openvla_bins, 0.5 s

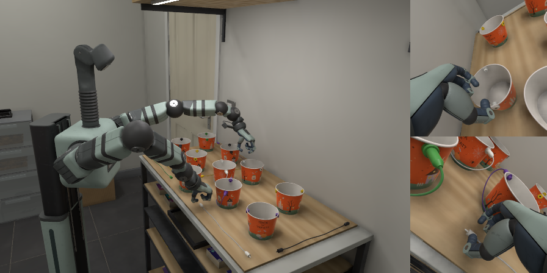R -17 266 1234, -11 88 46, 88 -13 45, 14, tips 14 21 90, 14 58 91, 6 36 62, -8 34 55. L 193 80 1451, -12 98 14, -85 -18 50, 17, tips 14 -19 90, 14 -60 91, 5 -37 62, -8 -34 55. Base. Camera 677, 2 -95 -32

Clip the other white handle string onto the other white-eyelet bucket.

129 141 130 128 128 128 43 128 128 128 128 128 128 128 128 128 128 128 128 128 128 128 128 128 128 55 128 128 128 128 128 128 128 128 128 128 128 128 128 128 128
